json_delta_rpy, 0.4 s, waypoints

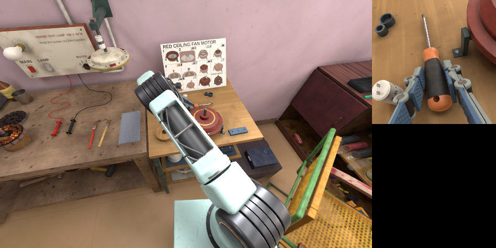R 653 89 29, 14 -70 -70, -98 -20 0, 32. Base. Camera -4 132 668, 62 -2 -78, -4 -100 0

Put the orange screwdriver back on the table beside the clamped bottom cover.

{"arm": {"position": {"x": 0.0, "y": -0.2, "z": -0.2}, "grip": 0.31}, "base": {"forward": -0.1, "left": 0.1, "turn_left": 0.0}}
